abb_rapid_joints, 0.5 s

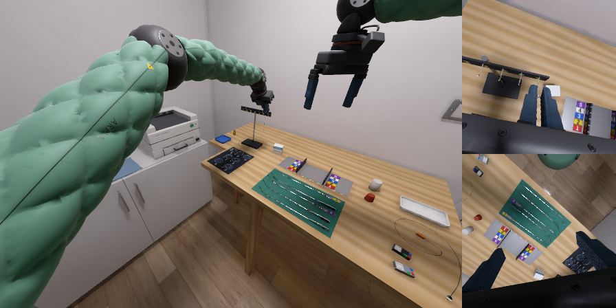R joints -9 124 34 122 -50 89 -135, 536 -353 416, 0 0 -100, 0 100 0, 110. L joints 119 -15 -135 48 156 -43 172, 984 -356 270, 33 -47 -82, -75 -66 7, 8. Torso joints 619. Camera 150 -21 528, 83 -13 -54, -16 -99 0
T_ROB_R: MoveAbsJ [-8.5,124.5,34.0,121.7,-49.8,89.2,-135.3], vmax, fine, tool0;
T_ROB_R: g_MoveTo 110.0;
T_ROB_L: MoveAbsJ [118.9,-15.0,-135.1,47.6,156.1,-43.4,171.9], vmax, fine, tool0;
T_ROB_L: g_MoveTo 7.5;
Set_torso [619.5];

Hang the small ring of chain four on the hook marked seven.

T_ROB_R: MoveAbsJ [-8.5,124.4,34.0,121.8,-49.8,89.2,-135.3], vmax, fine, tool0;
T_ROB_L: MoveAbsJ [116.5,-14.3,-131.4,46.7,150.5,-42.9,170.3], vmax, fine, tool0;
T_ROB_L: g_MoveTo 7.1;
